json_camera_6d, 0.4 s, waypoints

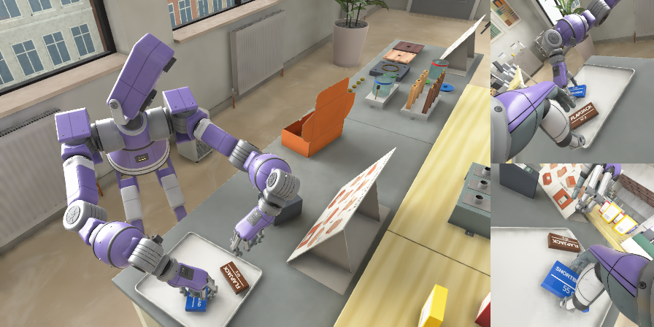R -139 376 988, 3 78 62, 100 -1 -4, 54, tips 15 12 124, 24 82 125, 6 81 126, -10 41 65. L 11 237 992, 4 78 62, 85 -35 39, 57, tips 15 -11 124, 24 -83 126, 6 -83 125, -10 -40 66. Base. Camera 925, -3 -78 -62
{"right": {"position": [-0.139, 0.376, 0.988], "rotation": [0.030, -0.623, 0.782, 0.999, -0.008, -0.045], "gripper": 0.054, "thumb": [0.015, 0.012, 0.124], "index": [0.024, 0.082, 0.125], "middle": [0.006, 0.081, 0.126], "ring": [-0.010, 0.041, 0.065]}, "left": {"position": [0.011, 0.237, 0.992], "rotation": [-0.527, -0.515, 0.676, 0.849, -0.352, 0.394], "gripper": 0.057, "thumb": [0.015, -0.011, 0.124], "index": [0.024, -0.083, 0.126], "middle": [0.006, -0.083, 0.125], "ring": [-0.010, -0.040, 0.066]}, "base": [0.000, 0.000, 0.000]}

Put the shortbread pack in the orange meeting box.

{"right": {"position": [-0.139, 0.371, 0.984], "rotation": [0.030, -0.623, 0.782, 0.999, -0.008, -0.045], "gripper": 0.039, "thumb": [0.015, 0.024, 0.123], "index": [0.023, 0.076, 0.125], "middle": [0.006, 0.074, 0.124], "ring": [-0.010, 0.041, 0.061]}, "left": {"position": [0.011, 0.237, 0.991], "rotation": [-0.527, -0.515, 0.676, 0.849, -0.352, 0.394], "gripper": 0.057, "thumb": [0.015, -0.010, 0.124], "index": [0.024, -0.084, 0.126], "middle": [0.006, -0.083, 0.125], "ring": [-0.011, -0.040, 0.065]}, "base": [0.000, 0.000, 0.000]}
